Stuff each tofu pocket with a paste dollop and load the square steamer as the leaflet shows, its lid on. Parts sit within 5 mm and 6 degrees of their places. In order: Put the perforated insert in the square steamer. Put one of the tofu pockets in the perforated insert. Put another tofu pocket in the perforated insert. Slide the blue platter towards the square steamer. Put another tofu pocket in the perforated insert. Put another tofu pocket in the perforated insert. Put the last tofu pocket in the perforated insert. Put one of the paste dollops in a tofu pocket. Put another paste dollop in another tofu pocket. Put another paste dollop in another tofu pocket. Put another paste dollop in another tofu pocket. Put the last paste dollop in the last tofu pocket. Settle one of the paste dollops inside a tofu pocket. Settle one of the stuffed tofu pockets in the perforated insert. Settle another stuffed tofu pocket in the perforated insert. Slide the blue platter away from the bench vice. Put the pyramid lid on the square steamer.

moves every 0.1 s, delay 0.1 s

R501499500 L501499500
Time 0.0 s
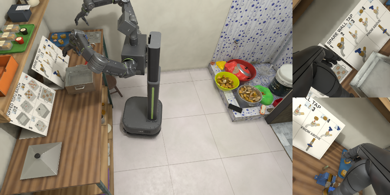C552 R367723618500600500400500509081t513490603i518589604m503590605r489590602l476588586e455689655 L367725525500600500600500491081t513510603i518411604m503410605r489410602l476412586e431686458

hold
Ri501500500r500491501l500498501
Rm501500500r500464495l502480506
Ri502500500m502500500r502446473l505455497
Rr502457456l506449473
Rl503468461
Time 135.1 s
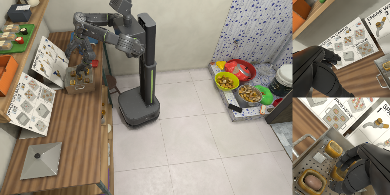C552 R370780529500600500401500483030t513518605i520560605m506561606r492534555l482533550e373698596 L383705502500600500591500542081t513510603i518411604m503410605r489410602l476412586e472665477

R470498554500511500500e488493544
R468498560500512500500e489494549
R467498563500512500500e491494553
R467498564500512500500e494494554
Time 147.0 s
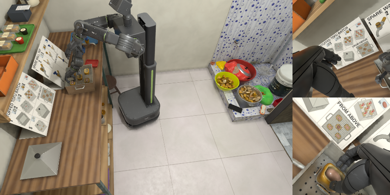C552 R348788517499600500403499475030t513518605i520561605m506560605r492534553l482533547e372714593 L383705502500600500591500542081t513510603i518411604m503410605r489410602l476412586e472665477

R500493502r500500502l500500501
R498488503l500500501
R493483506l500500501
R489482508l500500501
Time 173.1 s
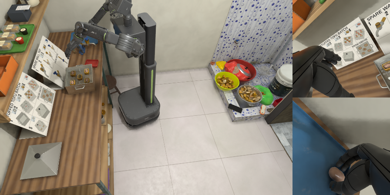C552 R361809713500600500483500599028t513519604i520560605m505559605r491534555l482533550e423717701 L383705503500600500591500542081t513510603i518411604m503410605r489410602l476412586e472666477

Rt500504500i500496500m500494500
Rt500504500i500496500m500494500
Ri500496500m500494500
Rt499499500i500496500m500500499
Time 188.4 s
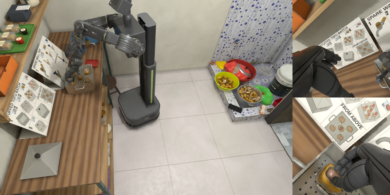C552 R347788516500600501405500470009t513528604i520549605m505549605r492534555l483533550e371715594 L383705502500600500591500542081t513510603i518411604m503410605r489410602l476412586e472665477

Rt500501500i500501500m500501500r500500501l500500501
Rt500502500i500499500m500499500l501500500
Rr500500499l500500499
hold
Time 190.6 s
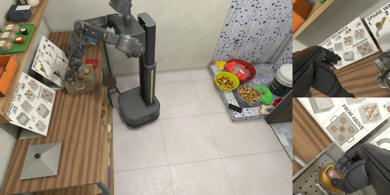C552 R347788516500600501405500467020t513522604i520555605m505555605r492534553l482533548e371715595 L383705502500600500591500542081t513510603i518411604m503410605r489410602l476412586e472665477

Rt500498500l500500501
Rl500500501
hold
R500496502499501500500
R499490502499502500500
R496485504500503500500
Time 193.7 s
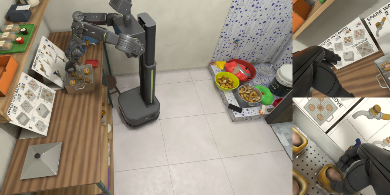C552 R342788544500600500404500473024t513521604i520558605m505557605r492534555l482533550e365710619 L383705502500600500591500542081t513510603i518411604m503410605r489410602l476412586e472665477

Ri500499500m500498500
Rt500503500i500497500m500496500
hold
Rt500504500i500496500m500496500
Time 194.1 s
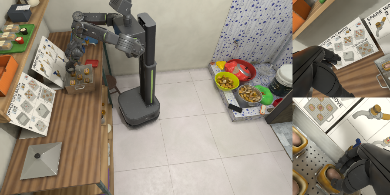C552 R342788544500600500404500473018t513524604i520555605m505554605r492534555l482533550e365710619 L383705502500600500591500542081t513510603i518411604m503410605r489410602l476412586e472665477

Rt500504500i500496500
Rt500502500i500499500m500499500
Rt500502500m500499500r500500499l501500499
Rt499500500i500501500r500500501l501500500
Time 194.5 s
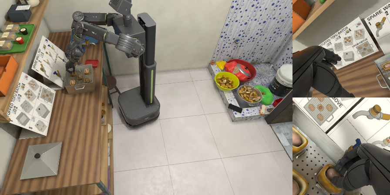C552 R342788544500600500404500473010t513528604i520551605m505550605r492534555l482533549e365710619 L383705502500600500591500542081t513510603i518411604m503410605r489410602l476412586e472665477

Rt500502500i500499500r500500499
Rm500499500l500500499
hold
Rt500498500i500502500m500502500
Rt500493500i500506500m500507500r500500501l500500501
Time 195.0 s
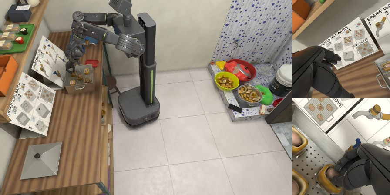C552 R342788544500600500404500473008t513529604i520550605m505550605r492534554l482533548e365710619 L383705502500600500591500542081t513510603i518411604m503410605r489410602l476412586e472665477

Rt500490500i500509500m500510500
Rt500491500
Rr500500501l500500501
hold
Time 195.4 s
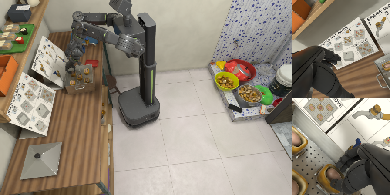C552 R342788544500600500404500473025t513521604i520558605m505558605r492534555l482533549e365710619 L383705502500600500591500542081t513510603i518411604m503410605r489410602l476412586e472665477

Rm500501500
R500498500
R500494501
R498488502
R494483505
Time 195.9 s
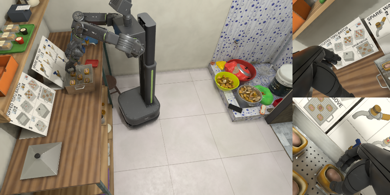C552 R342788544500600500404500473029t513519604i520560605m505560605r492534555l482533550e365710619 L383705502500600500591500542081t513510603i518411604m503410605r489410602l476412586e472665477

R489481507
R487484508
R487488508
R491492506
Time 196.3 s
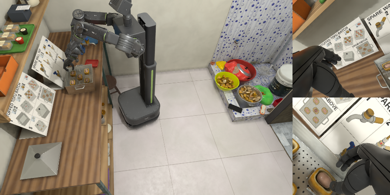C552 R339782546500600500404500473029t513519604i520560605m505560605r492534555l482533550e365708622 L383705502500600500591500542081t513510603i518411604m503410605r489410602l476412586e472665477

R496496504
R499498502
hold
hold
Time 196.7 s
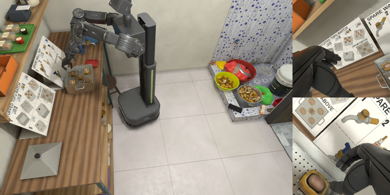C552 R336780547500600500404500473029t513519604i520560605m505560605r492534555l482533550e365707624 L383705502500600500591500542081t513510603i518411604m503410605r489410602l476412586e472665477

Rt500497500i500503500m500503500
Rt500491500i500509500m500508500
Rt500490500i500510500m500510500
hold
hold
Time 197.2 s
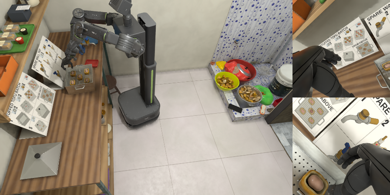C552 R336780547500600500404500473046t513510604i520568605m505569605r492534555l482533550e365707624 L383705502500600500591500542081t513510603i518411604m503410605r489410602l476412586e472665477

hold
R502500500
R506502499500502502500
R511505496499505504500e501500488
R516510494498507507500e501503482
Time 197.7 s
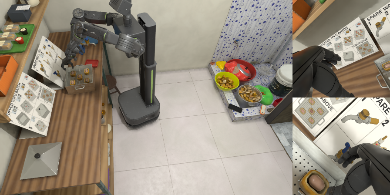C552 R337781547499600500404499474050t513508604i520570605m505571605r492534555l482533550e365707624 L383705503500600500591500542081t513510603i518411604m503410605r489410602l476412586e472665477

R519515492498508509500e500510480
R516521494498507507500e500514480
R510524497e499518486
R504523499e500514489
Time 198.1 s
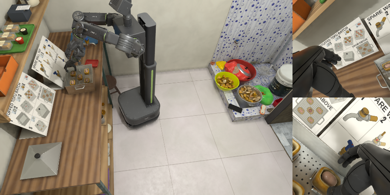C552 R342786544491600498402490482050t513508604i520570605m505571605r492534555l482533550e365709618 L383705502500600500591500542081t513510603i518411604m503410605r489410602l476412586e472665477

R501518501e500511493
R501511501e500508496
hold
hold
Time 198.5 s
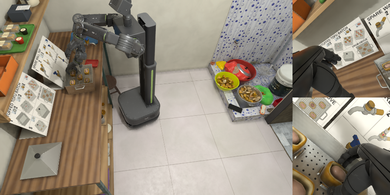C552 R342792544490599498402490483050t513508604i520570605m505571605r492534555l482533550e365713615 L383705502500600500591500542081t513510603i518411604m503410605r489410602l476412586e472666477

Rt500504500i500497500m500497500
Rt500506500i500495500m500495500
Ri500495500m500495500
Rt500505500i500495500m500495500
Rt500499500i500498500m500495500
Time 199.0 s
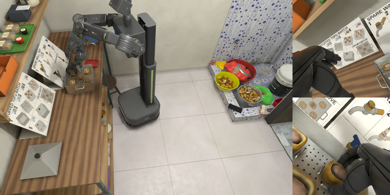C552 R342792544490599498402490483041t513513604i520566605m505567605r492534555l482533550e365714615 L383705502500600500591500542081t513510603i518411604m503410605r489410602l476412586e472665477

Ri500501500m500495500
Rt500504499i500499500m500499499
Rt500508499i500498500r500500498l500500498
Ri500497500m500499499
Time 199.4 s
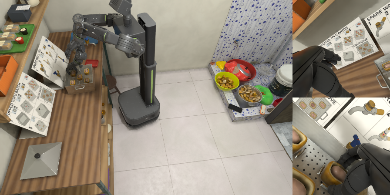C552 R342792544490599498402490483040t513512604i520565605m505563605r492534555l482533550e365713615 L383705502500600500591500542081t513510603i518411604m503410605r489410602l476412586e472665477

Rt500505500r500500497l501500498
Rm500497500l501500498
Ri499497500r500500498
Rt501505500m500497500r500500498
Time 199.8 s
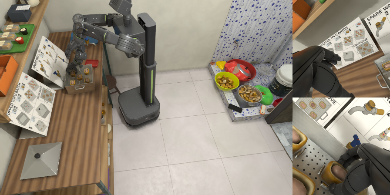C552 R342792544490599498402490483038t512514604i520565605m505564605r492534553l482533548e365714615 L383705502500600500591500542081t513510603i518411604m503410605r489410602l476412586e472665477

hold
hold
Rt500505499i500497499m500497499r499501499l500501499
R500498501
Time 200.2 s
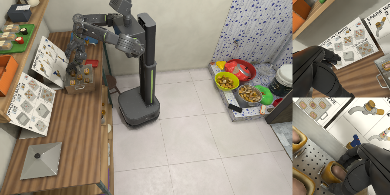C552 R342792544490599498402490483037t513515605i519564605m505564605r492534551l483533547e365714615 L383705502500600500591500542081t513510603i518411604m503410605r489410602l476412586e472665477

R500498501500497500500
R500498502500495500500
R501500502500495500500
Rt500504500i500498500m500498500
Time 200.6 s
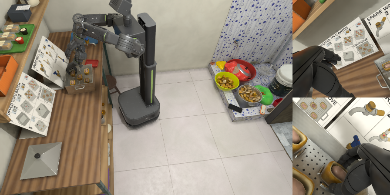C552 R342792544490599498402490481036t513515604i520563605m505563605r491535550l482534546e365713616 L383705502500600500591500542081t513510603i518411604m503410605r489410602l476412586e472665477

Rt500501500i500499500m500499500
R500500501t500499500i500501500m500501500
Rt500499500i500502500m500502500
Rt500498500i500503500m500503500
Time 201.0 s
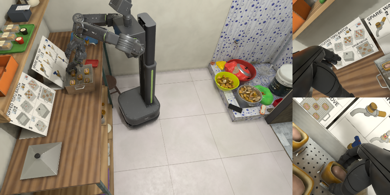C552 R342792545490599498403490478037t513514604i520563605m505563605r491535550l482534546e365713617 L383705502500600500591500542081t513510603i518411604m503410605r489410602l476412586e472665477

Rt500497500i500503500m500503500
Rt500496500i500504500m500504500
Rr500500501l500500501
Rr500500502l500499502
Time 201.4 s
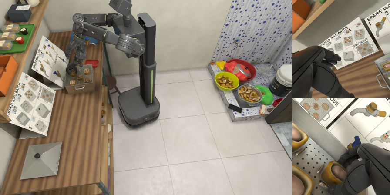C552 R342792545490599498403490478043t512511604i520567605m505567605r491535550l482534546e365713617 L383705502500600500591500542081t513510603i518411604m503410605r489410602l476412586e472665477

Rt500499500m500501500l500499503
R501498501m500501500r500500502
R501491501
R500482501r500500502l500500502
R496475503
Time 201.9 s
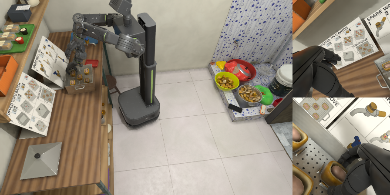C552 R342792545490599498403490478047t512510604i520569605m506569605r491535553l482533549e365713617 L383705502500600500591500542081t513510603i518411604m503410605r489410602l476412586e472665477

R492472506
R488476509r500499501l501500500
R485480511e501487512
R489489509
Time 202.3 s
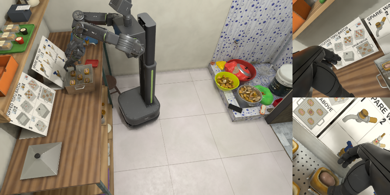C552 R340783546490599498403490478047t512510604i520569605m506569605r491535555l482533550e365709621 L383705502500600500591500542081t513510603i518411604m503410605r489410602l476412586e472665477

R494494505
R499498502
hold
hold
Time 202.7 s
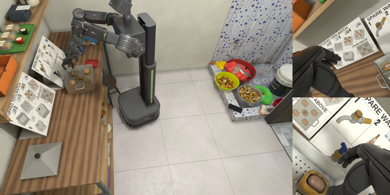C552 R337781548490600498403490478047t512510604i520569605m506569605r491534555l482533550e365706623 L383705502500600500591500542081t513510603i518411604m503410605r489410602l476412586e472665477

R506500501t500498500i500502500m500501500
R512500502
R521501502501500499500t500499500
R527501502501500498500
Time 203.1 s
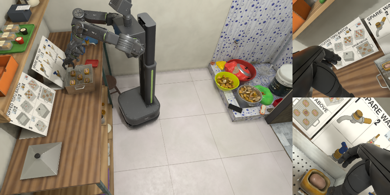C552 R339781548490599498403490478050t512508604i520570605m506570605r491534555l482533550e365706623 L383705502500600500591500542081t513510603i518411604m503410605r489410602l476412586e472665477

R533502503501500497500
R537502503501500496500e501497495
R539503504501500496500e502493492
R540502504501500496500e504487486
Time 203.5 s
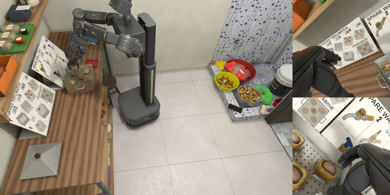C552 R350782549493600499403493478050t512508604i520571605m506570605r491534555l482533550e365706623 L383705502500600500591500542081t513510603i518411604m503410605r489410602l476412586e472665477

R540502504501500496500e504486486
R540503503501501496500e506482480
R537507504501501496500e506487479
R533511503e506490477
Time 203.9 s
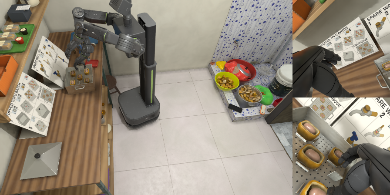C552 R363783550497600499402497478050t512508604i520571605m506570605r491534555l482533550e366702618 L383705502500600500591500542081t513510603i518411604m503410605r489410602l476412586e472665477

R523517503e504497480
R513521502e502504483
R505521501500500499500e500509488
R502518501
